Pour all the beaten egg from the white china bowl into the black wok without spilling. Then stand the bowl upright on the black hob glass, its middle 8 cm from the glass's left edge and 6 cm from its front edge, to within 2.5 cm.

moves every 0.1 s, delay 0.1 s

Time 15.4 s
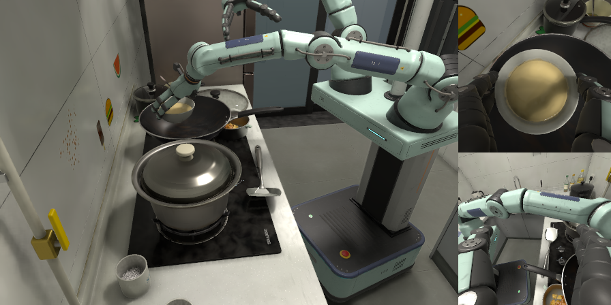C535 R518575544533540414406523474153t500408677i515590678m485590678e576517622 L445644535451577541567504574138t500586676i515424678m485425678e568583502

L484499504500501512500
L488499503500502511500
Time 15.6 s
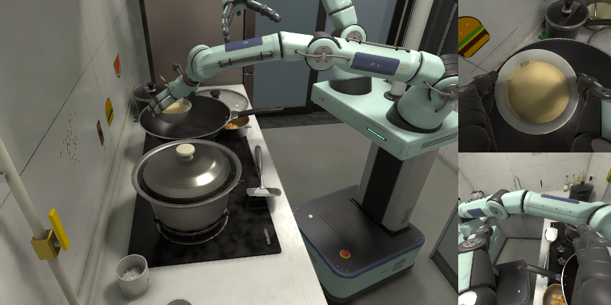C535 R518575544533540414406523474153t500408677i515590678m485590678e576517622 L442644536445572542568510573138t500586676i515424678m485425678e568584502

L492498502500502510500
L495497501500501509500
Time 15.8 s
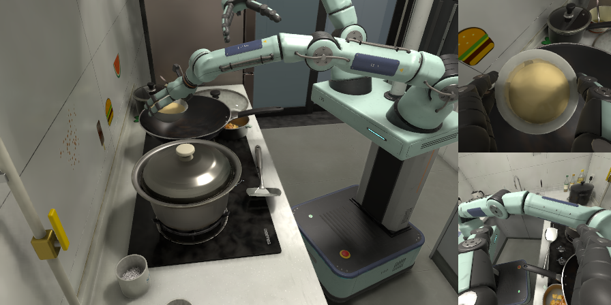C535 R518575544533540414406523474153t500408677i515590678m485590678e576517622 L439644537440568543568515572138t500586676i515424678m485426678e568582501

L498497501500501508500
L500497501500501507500
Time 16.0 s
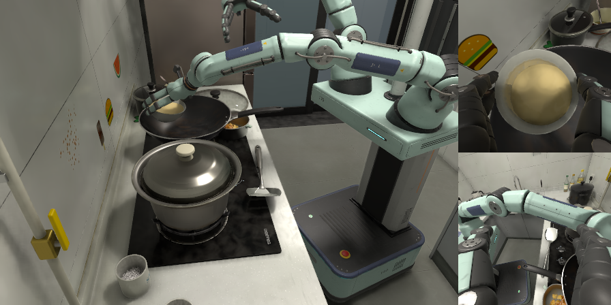C535 R518575544533540414406523474153t500408677i515590678m485590678e576517622 L438644538436564543567519572138t500586676i515424678m485426678e569580499

L502497500500501507500
L503497500501501507500
